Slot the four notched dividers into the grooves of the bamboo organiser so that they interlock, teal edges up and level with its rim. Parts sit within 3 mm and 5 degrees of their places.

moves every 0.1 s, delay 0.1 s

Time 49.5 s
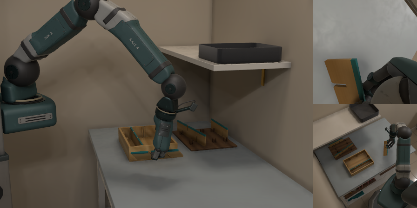C513 R498614562473571565500567426000t515540624i524555625m506555625e446496570

R505492501499471484500
R504493501497471484500
R505493501496471485500
R505493501494471486500
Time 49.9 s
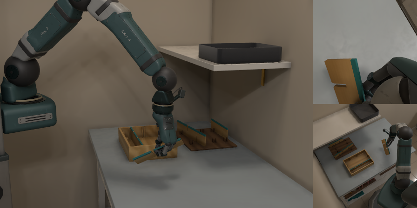C513 R499612561466580550545560434000t515540624i524555625m506555625e440490572

R504493502493471486500
R503493502492471486500
R503493503490472487500
R503494503489472487500
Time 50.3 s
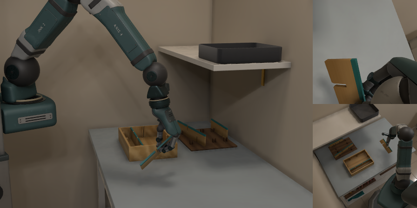C513 R501609561467591526579542455000t515540624i524555625m506555625e435485575

R503494503488472487500
R503495503487473488500
R502495503485473488500
R502495503484473488500
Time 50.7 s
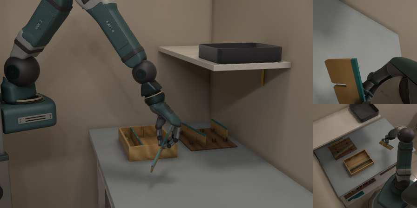C513 R503607561479598498597521484000t515540624i524555625m506555625e431481578

R501496503483474489500
R501497503482475489500
R501497503481476489500
R501497503480477489500
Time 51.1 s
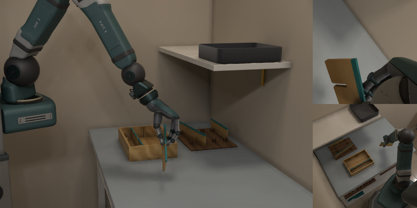C513 R504606561501595469598505518000t515540624i524555625m506555625e428480580

R500498502481480490500
R500499501483484492500t501514495m499492495
R501499501487489494500
R501500501491493496500
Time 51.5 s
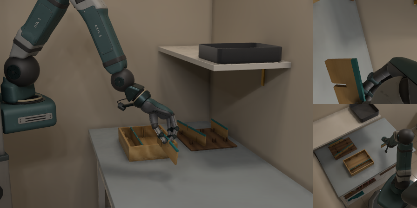C513 R505604561524583449591500542000t515540624i524555625m506554625e429480581

R500500501496496498500
hold
R500500500500500500500
hold
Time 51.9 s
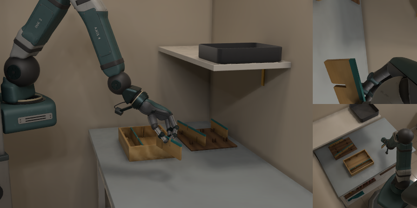C513 R506604561528579445588501547000t515539624i524554625m506554624e430480581

hold
B499500504
B499500511
B498500520
B497500528
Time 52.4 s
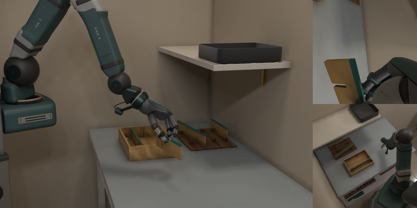C513 R506604563529579446588501548000t515539624i524554625m506554624e429480582

B495500535
B494500543
R500500501 B493500550
Rm500493497 B493500557
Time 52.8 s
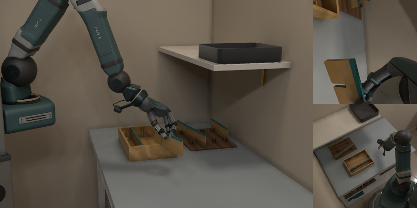C513 R505604576535579449582501557000t515539624i524554625m506554624e427480587

B492500563
B491499568
R499499500 B490499573
B490499577
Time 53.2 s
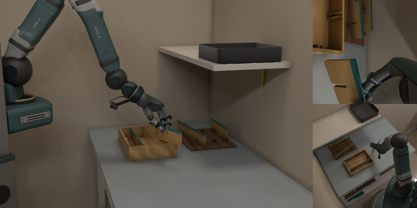C513 R501604599544579457570501571000t515539624i524554625m506554625e422480596

R500500501 B490499580
B490499583
B489499586
B489499588
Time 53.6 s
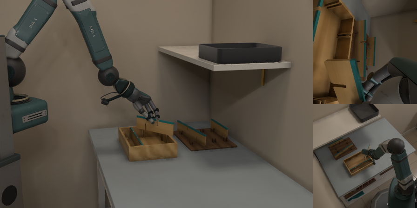C513 R492604622551579467554500584000t515539624i524554625m506554625e417480602

B488499588
B489499588
B489499586
B489499585
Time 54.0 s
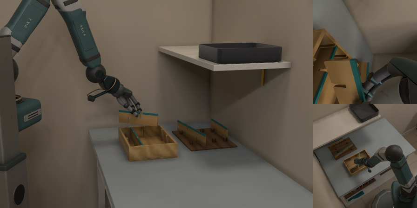C513 R472604651559579482528500596000t515539624i524554625m506554625e404480611

B489499582
B490499580
B490499575
B491499570
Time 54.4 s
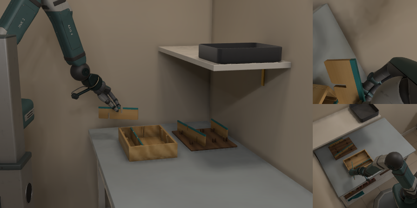C513 R450604669561579497505500600000t515539624i524554625m506554625e393480614

B492499565
B493499559
R500500500 B493499553
B494499546
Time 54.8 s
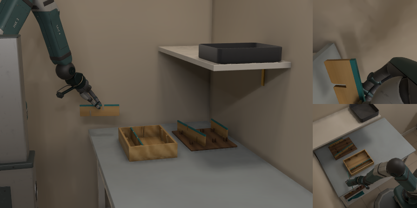C513 R430604680561579508487500599000t515539624i524554625m506554625e385480615

B495499539
B496500531
B497500523
R501500500 B498500516
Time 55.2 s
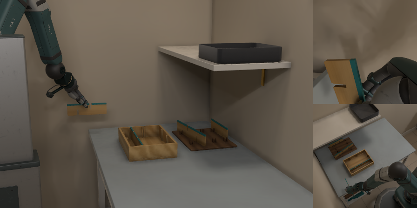C513 R418604684560579514476501597000t515539624i524554625m506554625e380480615

hold
B497500502
B491500497
B482500495
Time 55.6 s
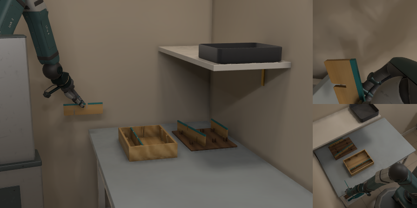C513 R416604684560579515474501597000t515539624i524554625m506554625e380480614

B473500491
B465500489
B458500486
B452501485
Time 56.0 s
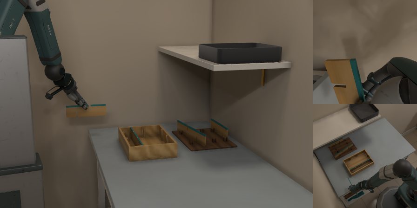C513 R423604672560579514476501597000t515539624i524554625m506554625e386480601

B446501483
B440501483
B435501483
R500499499 B431501481
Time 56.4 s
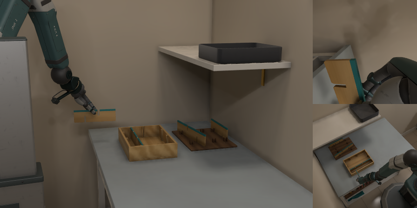C513 R434604652560579512480501598000t515539624i524554625m506554625e394480584

B428501481
B426501480
B425501480
B425502480
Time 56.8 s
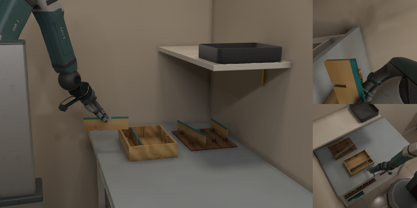C513 R452604616561579508486501599000t515539624i524554625m506554625e408480547

R500500500 B426502480
B428502481
B431501483
B434501484
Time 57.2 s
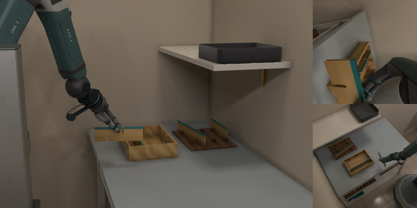C513 R466604582561579504492500600000t515539624i524554625m506554625e418480517

B438501484
B444501484
B450501487
B457501489
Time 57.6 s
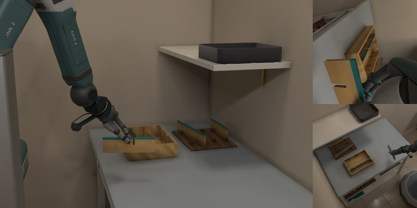C513 R475604554561579502497500600000t515539624i524554625m506554625e425480493

B464501491
B472500494
B480500497
B489500498
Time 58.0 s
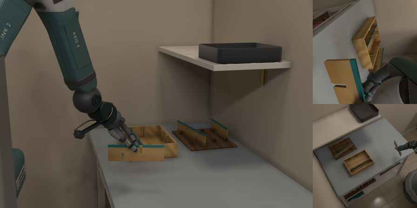C513 R480604539561579500499500600000t515539624i524554625m506554625e428480480

B498500495
B509500485
B522500468
R501501501 B535499451
